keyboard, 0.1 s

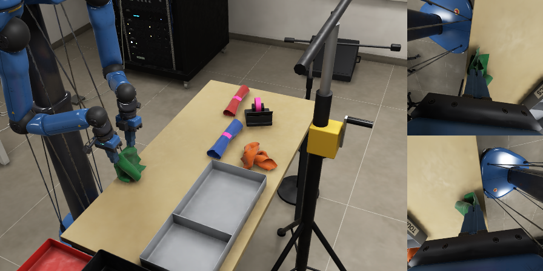R -410 1041 1249, 8 99 11, -89 1 46, 2. L -360 1041 1348, -6 99 -13, 89 -1 -46, 3. Base. Camera 1165, -4 60 80, 100 6 0

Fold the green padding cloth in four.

R> d10 r11 s6 k1 l2 z2 L> d11 r10 s5 k1 l2 x2
